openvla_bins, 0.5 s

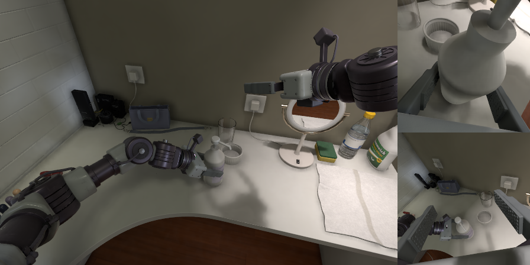R 167 -116 507, -41 -18 89, 90 -24 37, 104. L 58 122 767, 73 24 64, 42 57 -70, 70. Camera 648, 0 -78 -63

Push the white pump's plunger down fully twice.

124 123 183 114 141 126 255 135 67 121 128 114 116 149
